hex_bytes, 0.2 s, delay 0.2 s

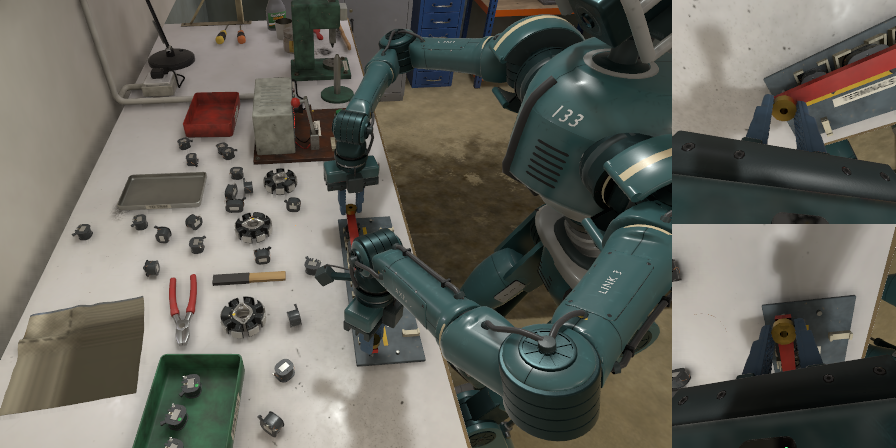R 29 712 846, 1 100 1, 98 -1 21, 26. L 58 712 494, 1 100 -1, 55 1 83, 26. Base. Camera 1568, 0 67 74, 100 1 0

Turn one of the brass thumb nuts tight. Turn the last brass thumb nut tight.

800800800800800800CF08038028048007FC827CF5800800800
